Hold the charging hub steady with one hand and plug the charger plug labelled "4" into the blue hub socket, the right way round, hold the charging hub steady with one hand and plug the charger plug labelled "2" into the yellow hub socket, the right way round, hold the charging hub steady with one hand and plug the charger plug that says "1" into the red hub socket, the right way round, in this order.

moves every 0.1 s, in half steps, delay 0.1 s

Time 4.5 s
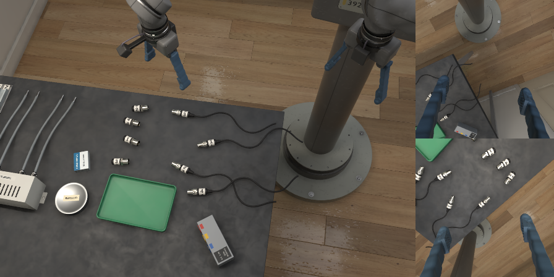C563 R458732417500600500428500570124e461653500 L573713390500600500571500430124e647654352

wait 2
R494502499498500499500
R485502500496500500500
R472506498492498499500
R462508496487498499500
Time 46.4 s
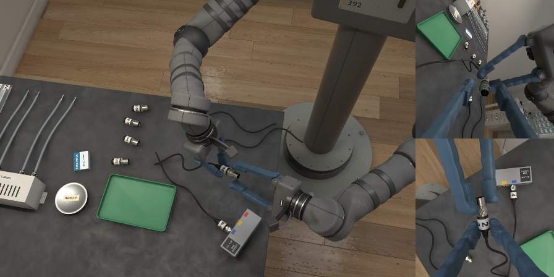C563 R491753354521597486446500416017e474728438 L498750350420526554519426564039e618728364

hold
hold
hold
L500500500501500498460
hold
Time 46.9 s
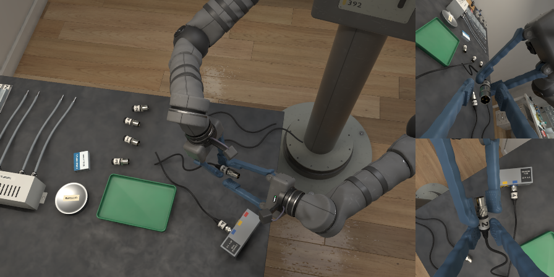C563 R491753354522597486447500415017e474728438 L496750351420527553522430568039e616728365

hold
hold
hold
hold
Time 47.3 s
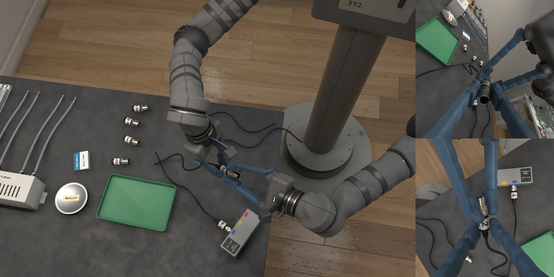C563 R491754354522597486446500416017e474728438 L496750351420527554522429567017e616728365

hold
hold
R500500500500500500513
hold
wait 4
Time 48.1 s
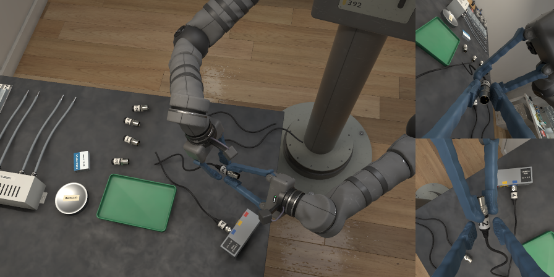C563 R491753354522597486446500416030e474728438 L496750351420527553521429568017e616728365

R497500501497500497500 L499500502512496492500
R497500503493500490500 L500500500533490480500
R494502504488500484500 L500500500556482464500
R494504504486500478500 L500500500572476451500
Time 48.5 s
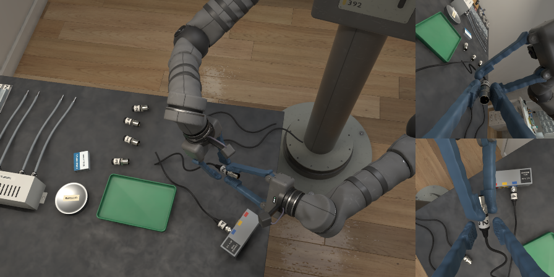C563 R491754354527595483446500416030e474730440 L496750351420526554510417555017e616728365

R494504504485500476500 L500500500581474447500
R492504503484500473500 L500500500585472444500e499504502
R492502503484500473500 L500500500585472444500
R494502504484500473500 L499500502585472442500
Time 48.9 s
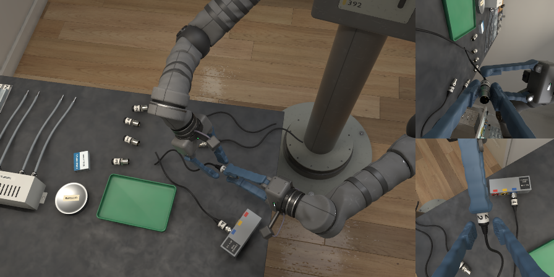C563 R490754355542587474447500415030e475736445 L496750351420526554472404506017e616728365

R494502504485500476500 L500500500582472445500
R494504504486500478500e515534520 L500500500575476450500
R494502504488500484500 L500500500556482464500
L500500500531490479500
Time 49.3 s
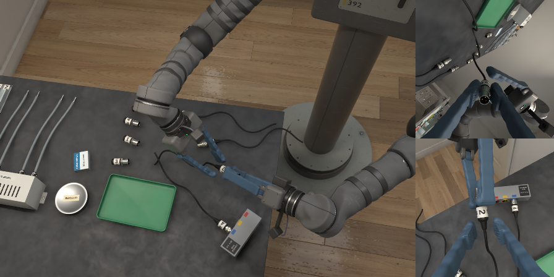C563 R488755356553578466447500415030e477742449 L496750351420526554448425459017e616728365

R500500500
hold
hold
hold
R500500500501500498470
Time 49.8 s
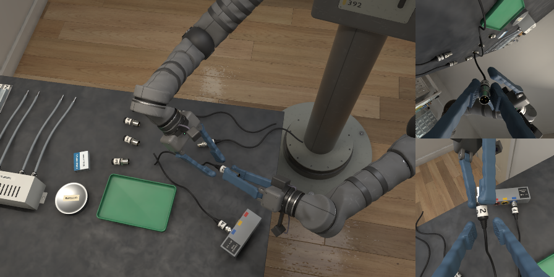C563 R488755356554576465447500415030e477742449 L496750351420527554446429454017e616728364

hold
hold
hold
hold
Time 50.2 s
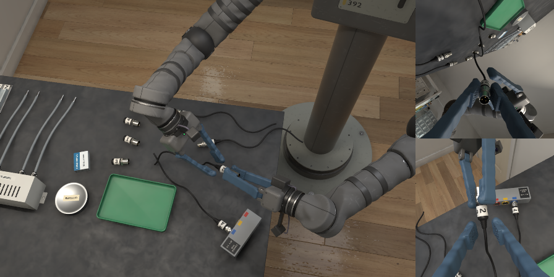C563 R488755356555576466447500415012e477742449 L496750351420527554446429454017e616728364

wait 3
L500500500500500500540
L500500500500500500540
L500500500500500500540
L500500500500500500540
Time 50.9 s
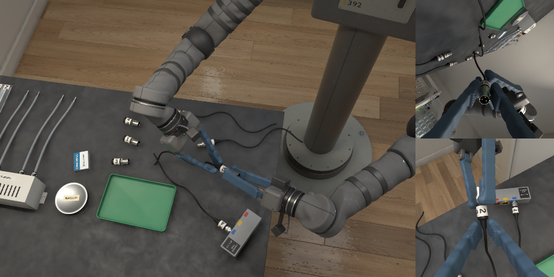C563 R488755356555576466447500415011e477742449 L496750351420527554446429454024e616728364

L500500500500500500540
L500500500500500500517
hold
hold
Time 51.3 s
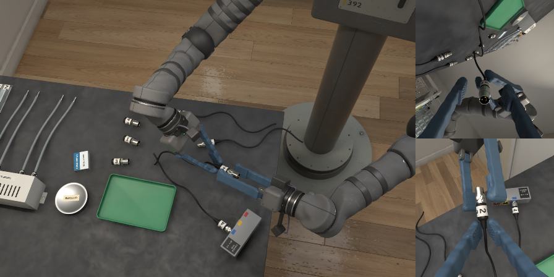C563 R488755356555576466447500415011e477742449 L496750351420527554446429454066e616728364

L515496491
L537488475
R496506498501502503500 L556490457493502497500
R491518496502502505500 L559504443477504492500
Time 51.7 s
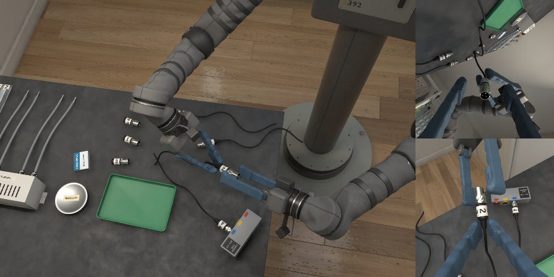C563 R488755356555576466446500416011e477742449 L502749347420528553446429455066e621727362

R485532493506502507500 L546524442456508487500
R482542487507504510500 L529540445435512479500
R478550481509504513500 L515550452419514475500
R475558473510506516500e524504467 L505554459412516471500
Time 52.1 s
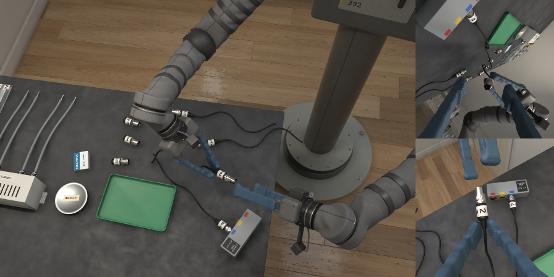C563 R485762354550580468445501417011e479743447 L508755337427553544436425485066e623719357

R475564469513506519500 L503556460409516472500
R478568466513508519500 L500554461409516472500
R482564468513506519500 L498554462409516472500e492470494
R487558470510506518500 L496556465409514472500
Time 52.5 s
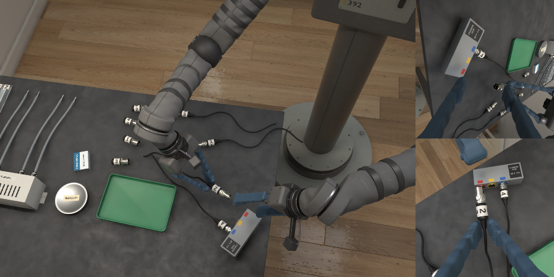C563 R481773348540588473442502419011e483743439 L508765330442581512425442531066e623712355

R493548473509504515500 L494560469414514472500
R500540476506504511500 L494562473423512476500
R504526482 L493550481444510484500
R504516491 L496530489469504491500
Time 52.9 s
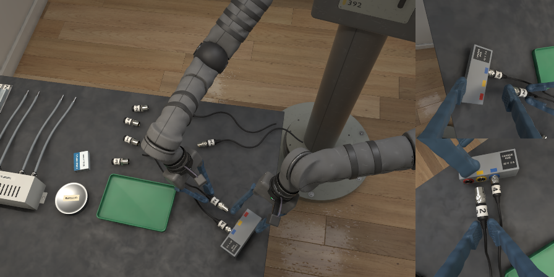C563 R480781343534591477440502420011e487742434 L507776325454585475423475558066e619709356

hold
hold
L502502501500500500500
hold
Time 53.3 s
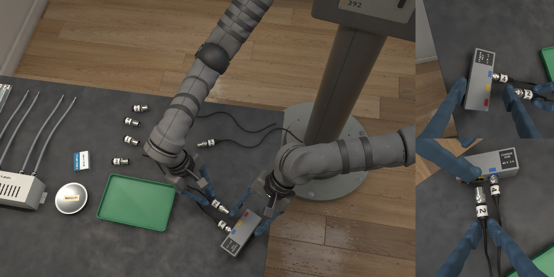C563 R481782343533591476440501420011e487743434 L507777325455585471422479559066e617709357

hold
L501514498
L501528498
L501538498
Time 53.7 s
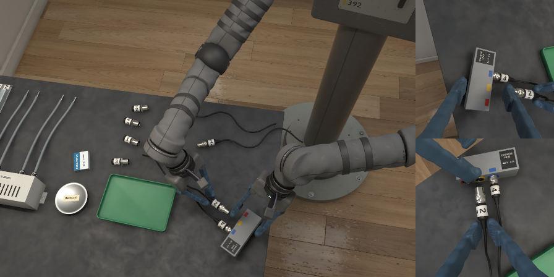C563 R481782343533591476440501420011e487743434 L507780324455585471422479560066e617711357

L503538499
L502532501
L500524500
L500516500
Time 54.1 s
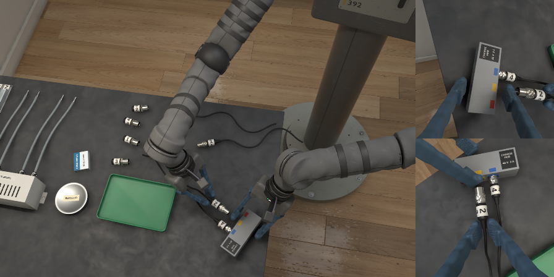C563 R481782343533591476440501420011e487743434 L507786324455585471422479560066e617714358

hold
hold
hold
R503506497 L500500500500500500460
R504512495 L500500500500500500460
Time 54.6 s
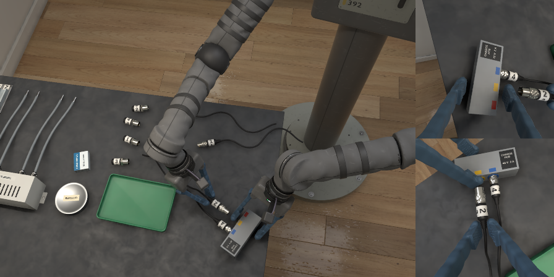C563 R481782343533591476440501420011e487743434 L507787324455585471422479560066e617715358

R508520493498500499500 L500500500500500500460
R511524490
R514528489497500497500
R515528485497500497500 L500500500500500500460
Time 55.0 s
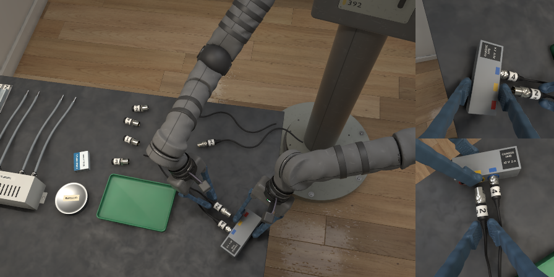C563 R483786341534591476440501420011e489744434 L507787324455585471422479560049e617715358

R515526487 L500500500500500500490
R515520487 L500500500500500500490
R510512493498500499500 L500500500500500500490
R503506497
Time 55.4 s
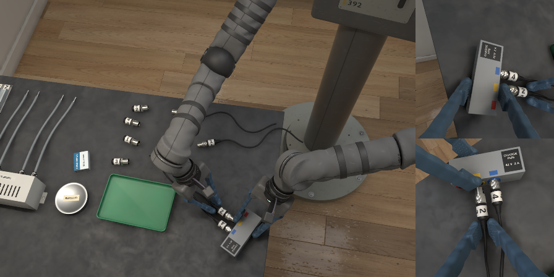C563 R485790339535590475440501420011e491745432 L507787324455585471422479560049e617715358

hold
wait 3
R503500497
R506498496
R509498495
